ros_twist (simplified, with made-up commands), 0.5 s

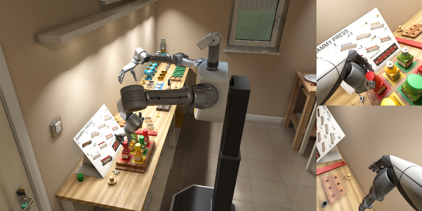R 681 -334 1164, 0 0 -100, 88 48 0, 104, tips 9 -10 133, 25 112 135, 6 113 135, -11 113 131. L 525 219 995, -5 -14 -99, -97 23 2, 23, tips 15 -29 134, 26 -68 136, 6 -69 134, -11 -47 60. Base. Camera 61 1365 1915, 19 -86 -48, -98 -22 0

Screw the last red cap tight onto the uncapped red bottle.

right_twist: {linear: {x: 0.002, y: -0.001, z: -0.001}, angular: {x: 0.00, y: 0.00, z: 0.00}}
right_gripper: {position: 0.104}
right_thumb: {thumb_x: 0.000, thumb_y: 0.000, thumb_z: 0.000}
right_index: {index_x: 0.000, index_y: 0.000, index_z: 0.000}
right_middle: {middle_x: 0.000, middle_y: 0.000, middle_z: 0.000}
right_ring: {ring_x: 0.000, ring_y: 0.000, ring_z: 0.000}
left_twist: {linear: {x: 0.001, y: -0.004, z: 0.000}, angular: {x: -0.01, y: -0.03, z: -1.97}}
left_gripper: {position: 0.008}
left_thumb: {thumb_x: 0.000, thumb_y: 0.000, thumb_z: 0.000}
left_index: {index_x: 0.000, index_y: 0.000, index_z: 0.000}
left_middle: {middle_x: 0.000, middle_y: 0.000, middle_z: 0.000}
left_ring: {ring_x: 0.000, ring_y: 0.000, ring_z: 0.000}
cmd_vel: {linear: {x: 0.000, y: 0.000}, angular: {z: 0.000}}
